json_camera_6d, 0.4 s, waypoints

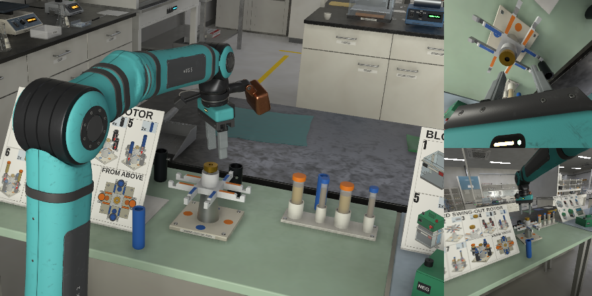R -11 2 1534, 4 91 42, -43 -36 83, 53. Camera 1570, 6 -92 -38
{"arm": {"position": [-0.011, 0.002, 1.534], "rotation": [-0.901, 0.218, -0.376, -0.432, -0.362, 0.826], "gripper": 0.053}}

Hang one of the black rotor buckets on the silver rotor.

{"arm": {"position": [0.016, -0.005, 1.591], "rotation": [-0.597, 0.498, -0.629, -0.796, -0.269, 0.542], "gripper": 0.056}}
